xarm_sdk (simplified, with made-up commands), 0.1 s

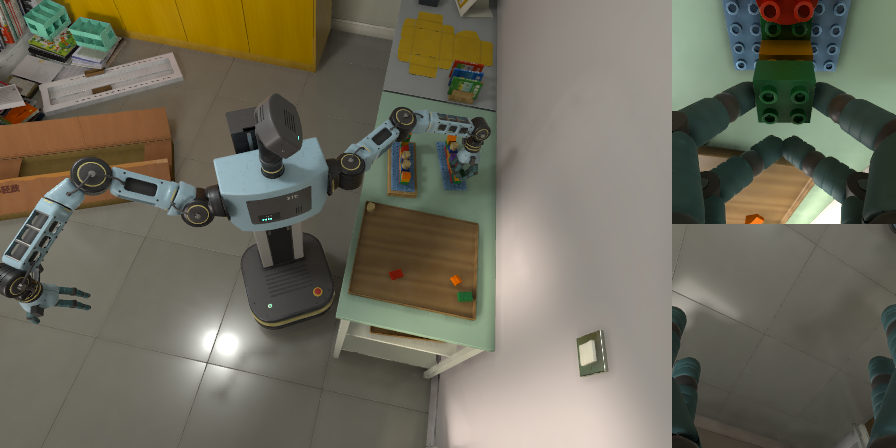R 214 -671 228, 0 0 -100, 0 100 0, 112, tips 19 -66 131, 19 66 131, -19 66 131, -19 -66 131. L 40 750 88, 23 -7 -97, 29 96 -1, 26, tips 19 21 130, 19 -21 131, -19 -7 127, -19 6 126. Base. Camera 747 -87 1358, -44 19 -88, 31 95 5
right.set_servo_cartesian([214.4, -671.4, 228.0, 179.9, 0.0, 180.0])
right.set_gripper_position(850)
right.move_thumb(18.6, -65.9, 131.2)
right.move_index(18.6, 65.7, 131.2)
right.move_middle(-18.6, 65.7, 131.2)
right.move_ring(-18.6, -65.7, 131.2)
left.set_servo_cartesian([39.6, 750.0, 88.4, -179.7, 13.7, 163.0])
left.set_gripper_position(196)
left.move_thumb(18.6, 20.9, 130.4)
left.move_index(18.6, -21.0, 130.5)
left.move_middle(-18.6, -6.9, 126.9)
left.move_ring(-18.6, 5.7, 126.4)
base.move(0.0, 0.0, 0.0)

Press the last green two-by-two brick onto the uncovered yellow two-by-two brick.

right.set_servo_cartesian([214.5, -670.6, 228.7, 179.9, -0.2, 180.0])
left.set_servo_cartesian([38.6, 751.0, 91.4, -179.5, 13.8, 163.1])
left.set_gripper_position(81)
left.move_thumb(18.6, 9.7, 127.5)
left.move_index(18.6, -1.0, 123.5)
left.move_middle(-18.6, -2.7, 124.8)
left.move_ring(-18.6, 0.9, 124.3)
base.move(-0.1, 0.0, 0.0)
